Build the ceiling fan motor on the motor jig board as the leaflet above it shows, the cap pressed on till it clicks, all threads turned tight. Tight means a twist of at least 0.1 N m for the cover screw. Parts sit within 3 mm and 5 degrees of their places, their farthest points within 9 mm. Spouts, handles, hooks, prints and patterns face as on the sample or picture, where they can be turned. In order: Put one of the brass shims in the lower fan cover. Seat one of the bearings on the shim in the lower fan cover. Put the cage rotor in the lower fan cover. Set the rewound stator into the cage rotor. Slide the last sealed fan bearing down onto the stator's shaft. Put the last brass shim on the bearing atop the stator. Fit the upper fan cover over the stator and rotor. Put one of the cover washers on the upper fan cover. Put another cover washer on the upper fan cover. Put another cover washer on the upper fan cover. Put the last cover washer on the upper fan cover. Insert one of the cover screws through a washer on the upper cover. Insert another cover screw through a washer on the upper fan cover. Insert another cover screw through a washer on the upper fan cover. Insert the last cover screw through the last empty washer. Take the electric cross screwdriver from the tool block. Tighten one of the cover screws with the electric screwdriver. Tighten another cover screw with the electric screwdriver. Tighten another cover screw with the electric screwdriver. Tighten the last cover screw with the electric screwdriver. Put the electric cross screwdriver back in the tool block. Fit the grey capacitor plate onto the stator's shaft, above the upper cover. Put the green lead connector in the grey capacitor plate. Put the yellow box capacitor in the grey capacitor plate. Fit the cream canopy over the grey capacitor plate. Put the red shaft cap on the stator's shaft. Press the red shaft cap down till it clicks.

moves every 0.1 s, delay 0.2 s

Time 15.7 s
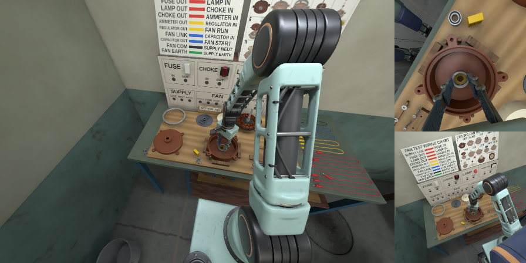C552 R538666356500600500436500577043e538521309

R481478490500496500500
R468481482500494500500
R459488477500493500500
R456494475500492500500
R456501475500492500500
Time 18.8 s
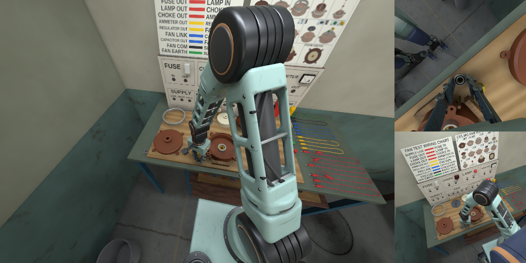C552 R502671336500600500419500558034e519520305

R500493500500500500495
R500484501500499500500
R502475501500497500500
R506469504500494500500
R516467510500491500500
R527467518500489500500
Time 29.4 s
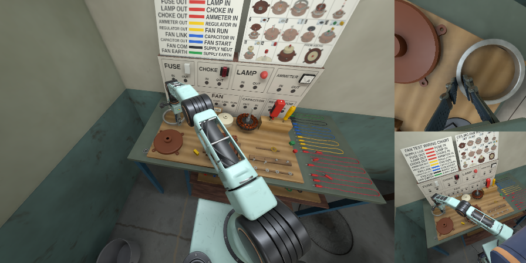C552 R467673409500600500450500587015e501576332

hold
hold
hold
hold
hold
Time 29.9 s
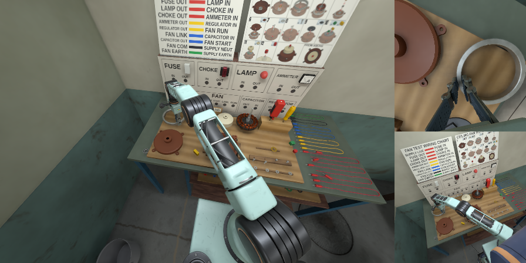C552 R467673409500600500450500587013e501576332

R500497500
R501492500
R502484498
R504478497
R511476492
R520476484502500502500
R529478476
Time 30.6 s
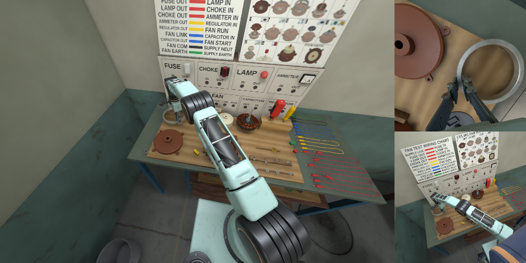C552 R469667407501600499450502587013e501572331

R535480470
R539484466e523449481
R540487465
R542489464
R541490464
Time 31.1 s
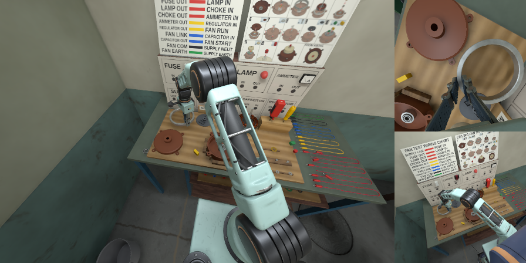C552 R487658392500600500450500587013e510543323

R541491464
R541492464
R542493464
R542494464
R541495464
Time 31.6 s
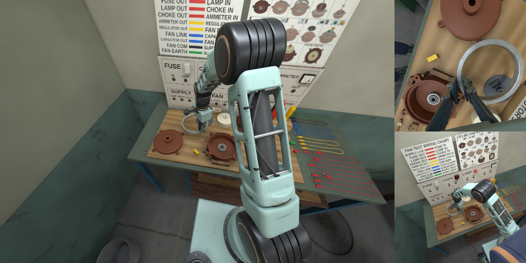C552 R509654373500600500450500587013e522525311

R541496465
R542497464
R541498465
R537500468
R531501473
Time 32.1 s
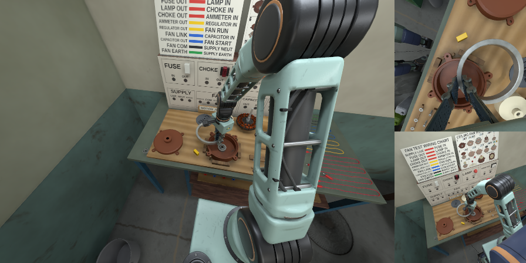C552 R534653351500600500450500587013e535513297

R525502478
R520503483
R513503489
R507503494
R503502497
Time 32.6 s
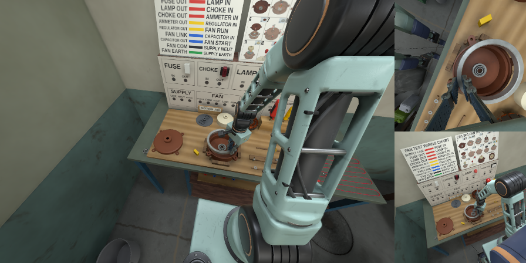C552 R547655341501600500450501587013e540510294

R501500499
hold
hold
R499498500502500502500
hold
hold
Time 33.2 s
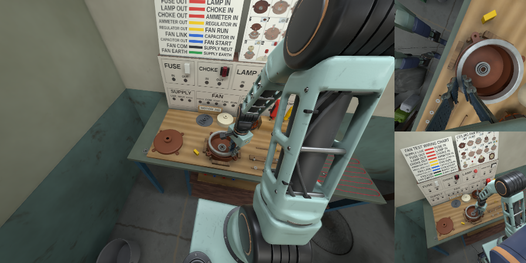C552 R548656339500600500450500587013e541511294

R500498500
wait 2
R500501500503500501500
R500503500
R500504500503500501500
R500504501
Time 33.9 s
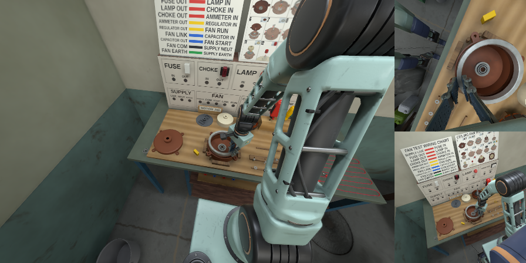C552 R548657339500600501450499587013e542511294

R500504500
R500503500
hold
hold
hold
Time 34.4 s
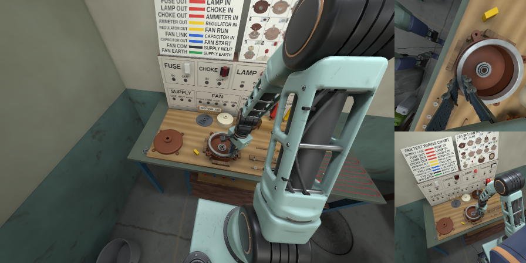C552 R548660339500600502450498587013e542512297

R500500500500500500510
R500500500500500500508
R499499500501500501500
hold
hold
hold
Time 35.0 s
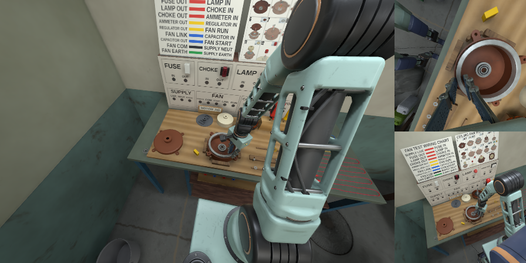C552 R548660340500600502450498587021e542512297

R500495500
R500491500
R500489500
R500489501500500500540
R497493506500500500540
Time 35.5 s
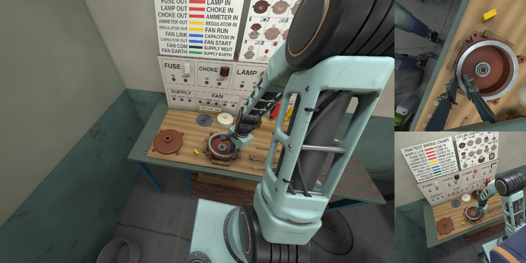C552 R548658340499600502450498587021e542511295

R493498512499500500540
R491501516499500500540
R490500518500500500540
R490500517500500500540
R490500517500500500540
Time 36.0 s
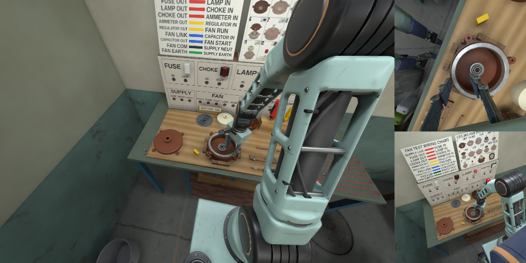C552 R546655344499600502450498587059e541511295

R491500517500500500540
R491500517501500500537
R492503515
R493505512
R496509507
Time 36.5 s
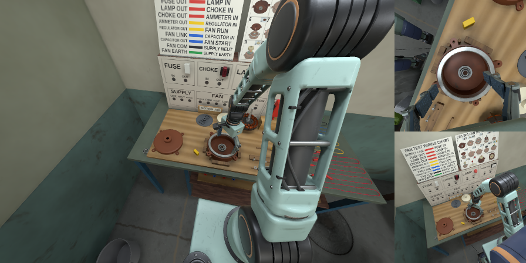C552 R540655354500600502450498587137e537515301

R498511503
R500512500
R500511500
R500509499
R500508499
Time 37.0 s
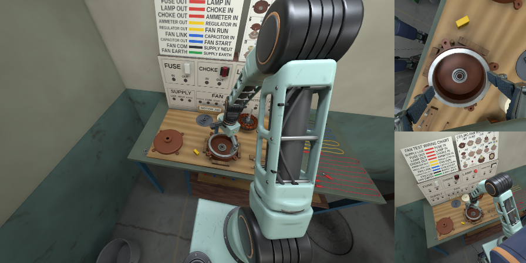C552 R538660357500600502450498587138e537518305

R500507500
R500508500
R499510501
R499513500
hold
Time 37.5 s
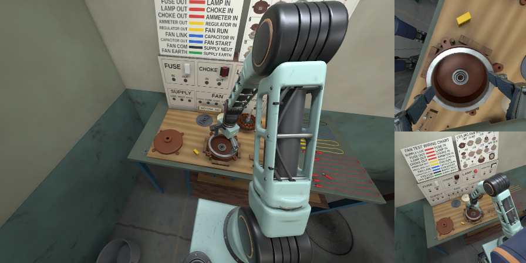C552 R539663357500600501451499587138e536520308

hold
R499507501
R500499502
R501489504
R505479506501498500460
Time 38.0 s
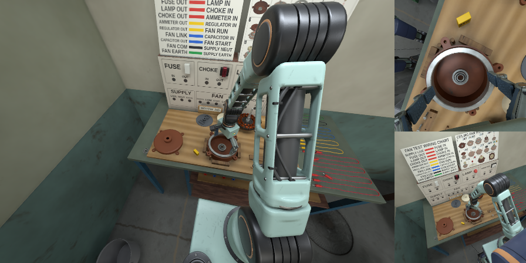C552 R538663357500600501451499587138e536520308

R515471513501496500460
R525469523500494500460
R531470529499493500460e519499499
R533471532499493500460
R533473532500493500460
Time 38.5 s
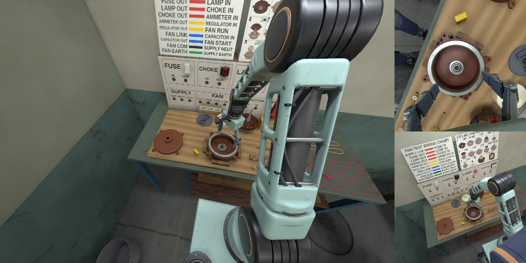C552 R544652363500600502446498584112e540516303

R533473533500493500460
R534475533500493499463
R535476533500493499500
R534477533500493500500
R535478534500493500500
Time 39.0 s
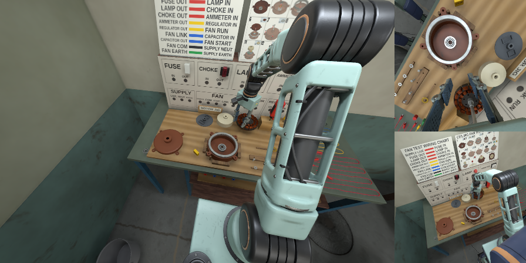C552 R565635382500600501434499575033e551521308

R534482533500494499500
R530487530500495499500
R522494522501496499500
R513500513501497500500
R506501506
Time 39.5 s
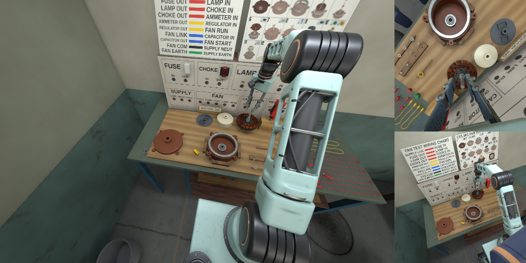C552 R581626398500600500426500567032e558531317

R502501503
hold
R500500501
hold
hold
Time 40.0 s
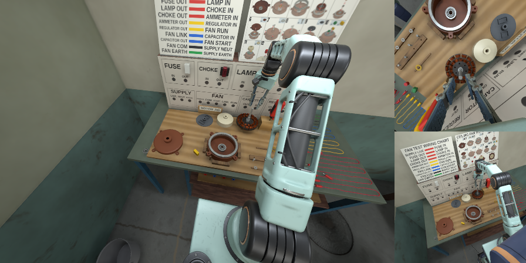C552 R585626402500600500424500565032e560535319

hold
R500508500
R499517501
R499527501
R499533500
R500534500
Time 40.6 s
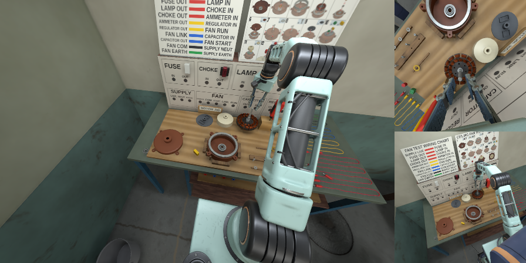C552 R585631402500600501424499565032e560536320

R500530500500500499500
R500523500
R500514500
R500507499
hold
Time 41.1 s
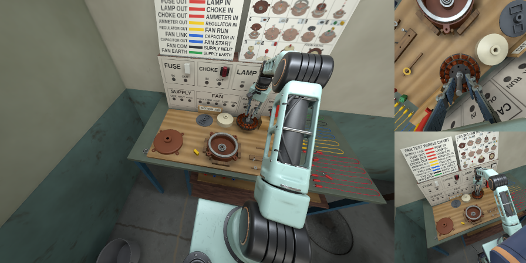C552 R584646402501600500424500565032e561541324

hold
R500500500500500500468
hold
hold
hold
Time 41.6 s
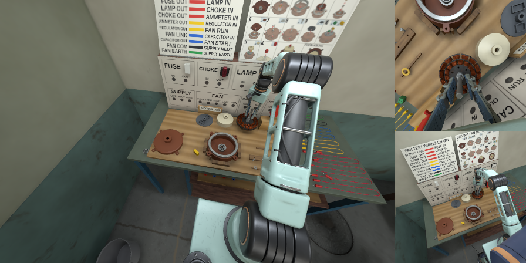C552 R584647402501600500424500565025e561542324

R500499501
hold
hold
hold
R500494500
R500489500
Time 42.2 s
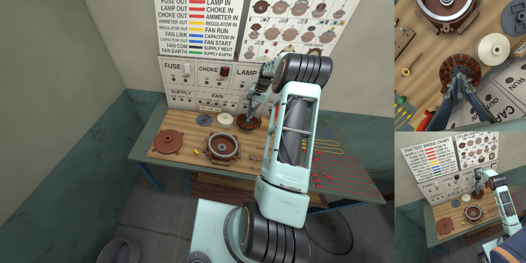C552 R585647402500600500424500565012e561542324

R500482500
R500477500
R500472500
R498474498
R491477492
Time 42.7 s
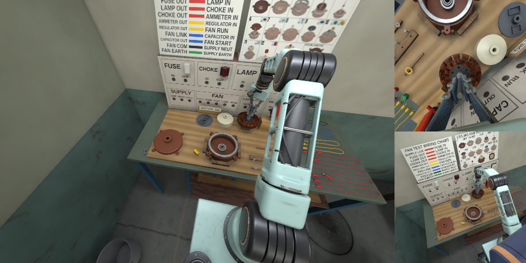C552 R584642401500600500424500565012e560540323

R483483482
R474483474
R469484469
R464487464
R463489462
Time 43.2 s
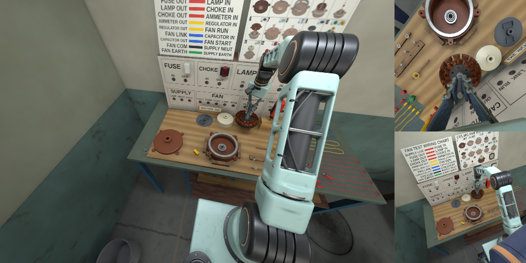C552 R576634393501600501424500565012e556530316

R462490462
R461491462
R461494461
R462496461
R464499464499499501500
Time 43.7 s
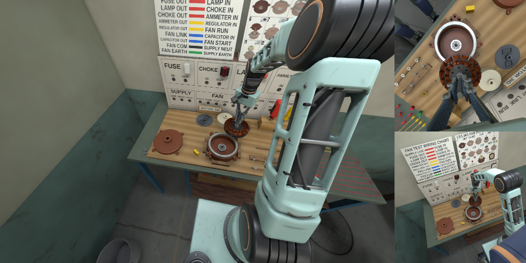C552 R555631373501600501424500566012e546515300

R467502468
R477510478
R488515488
R496514496
R499509498
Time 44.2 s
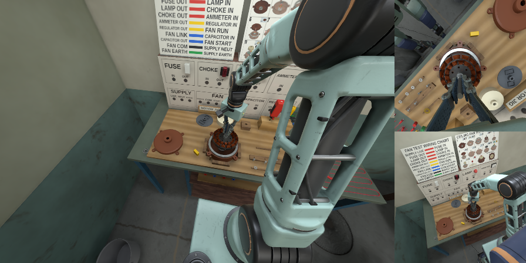C552 R539637357500600500424500565012e540509290

R500502499
R500498500
hold
hold
hold
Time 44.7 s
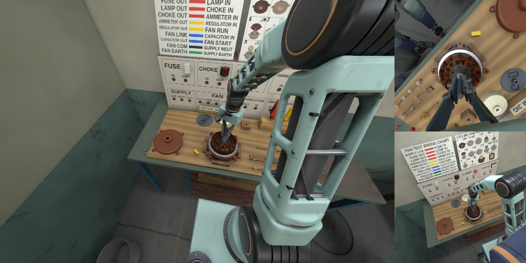C552 R538641357500600500424500565012e539510293

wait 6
R500495498
hold
hold
hold
R500500499
R500503499
R500504498
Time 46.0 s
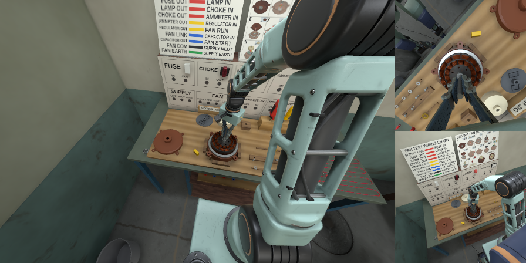C552 R538641357500600500424500565012e539510292

R500502499
R500502499
R500501500
R500503499
R500505499
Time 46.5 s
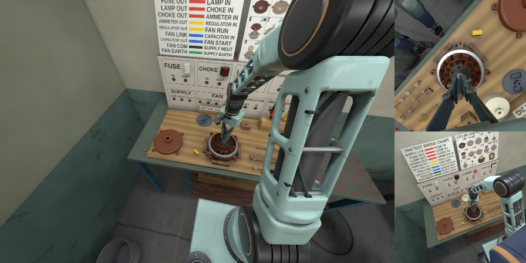C552 R538645356500600500424500565012e540511295

R500507499
R500509499
R500510498
R500510498
R500510498
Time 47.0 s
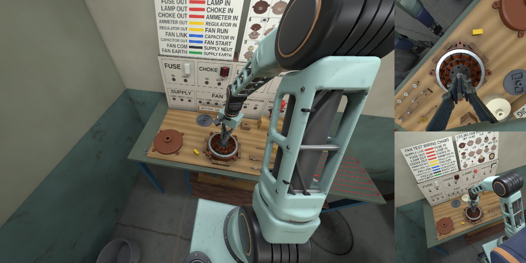C552 R538647357500600500424500565012e539512297

R500511498
R500513498
R501516497
hold
R501516497
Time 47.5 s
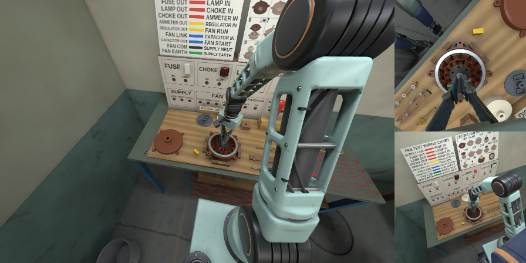C552 R538649358500600501424499565012e540513299

hold
hold
R501511498
R501508498
R501504499
R501501499
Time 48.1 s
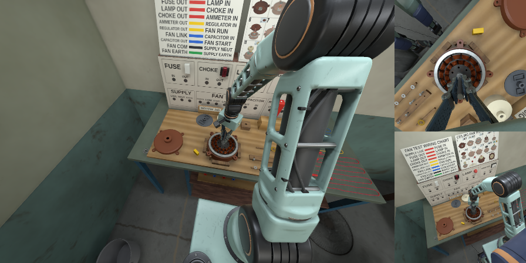C552 R538649357500600501424499565012e540513299

hold
hold
R500496500500500500500
hold
hold
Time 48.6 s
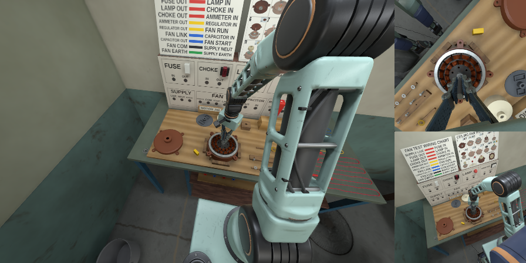C552 R538649357500600501424500565012e540513298

hold
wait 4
R500496499500500500521
R500500499
hold
hold
